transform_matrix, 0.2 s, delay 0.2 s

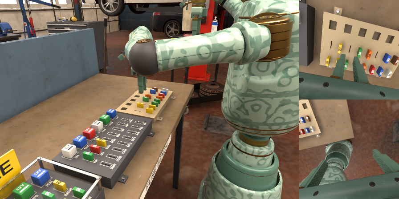R 331 -241 300, 0 0 -100, 0 -100 0, 110. L 487 115 105, -1 0 -100, 0 -100 0, 20. Base. Camera 172 838 427, 33 -84 -43, -93 -36 -1
right matrix: 1.000 0.000 -0.001 0.331 0.000 -1.000 -0.001 -0.241 -0.001 0.001 -1.000 0.300; gripper: 0.110
left matrix: 1.000 0.003 -0.007 0.487 0.003 -1.000 0.003 0.115 -0.007 -0.003 -1.000 0.105; gripper: 0.020
base: 0.000 0.000 0.000

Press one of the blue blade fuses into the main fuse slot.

right matrix: 1.000 0.000 -0.001 0.331 0.000 -1.000 0.000 -0.241 -0.001 0.000 -1.000 0.300
left matrix: 1.000 0.002 -0.006 0.487 0.002 -1.000 -0.003 0.021 -0.006 0.003 -1.000 0.100
